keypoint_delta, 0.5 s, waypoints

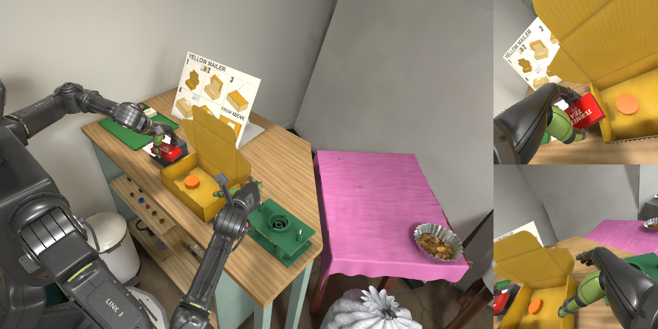R -36 703 688, -43 51 75, 87 0 50, 96, tips 15 -12 123, 21 106 124, 4 106 125, -13 107 122, -28 104 102. L -289 756 930, 0 100 0, -53 0 -85, 51, tips 15 -12 125, 23 -78 125, 7 -77 126, -10 -42 56, -22 -42 51. Base. Camera 883, 0 67 75, 100 0 0

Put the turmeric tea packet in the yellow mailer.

L650525381498501521503501479t500484498i499507499m500508498r500500500l500500500
